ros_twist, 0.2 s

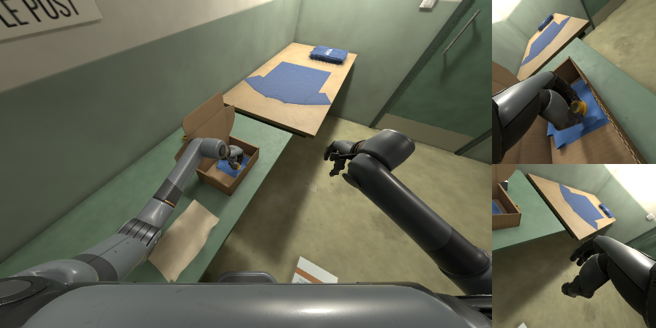R 472 -295 236, 2 0 -100, 99 -14 2, 50, tips 17 13 124, 27 80 125, 6 80 124, -16 80 121. L 610 47 59, 0 0 -100, -85 52 1, 21, tips 17 -27 123, 25 -65 125, 6 -65 125, -14 -58 121. Base. Head 0 52. Camera 125 0 686, 61 0 -79, 0 -100 0

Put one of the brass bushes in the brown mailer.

right_twist: {linear: {x: 0.000, y: 0.000, z: 0.000}, angular: {x: 0.00, y: 0.00, z: 0.00}}
right_gripper: {position: 0.050}
right_thumb: {thumb_x: 0.000, thumb_y: 0.000, thumb_z: 0.000}
right_index: {index_x: 0.000, index_y: 0.000, index_z: 0.000}
right_middle: {middle_x: 0.000, middle_y: 0.000, middle_z: 0.000}
right_ring: {ring_x: 0.000, ring_y: 0.000, ring_z: 0.000}
left_twist: {linear: {x: 0.002, y: -0.004, z: -0.025}, angular: {x: 0.00, y: 0.00, z: 0.00}}
left_gripper: {position: 0.006}
left_thumb: {thumb_x: 0.000, thumb_y: 0.000, thumb_z: 0.000}
left_index: {index_x: 0.000, index_y: 0.000, index_z: 0.000}
left_middle: {middle_x: 0.000, middle_y: 0.000, middle_z: 0.000}
left_ring: {ring_x: 0.000, ring_y: 0.000, ring_z: 0.000}
cmd_vel: {linear: {x: 0.000, y: 0.000}, angular: {z: 0.00}}
head: {pan: 0.00, tilt: 0.00}
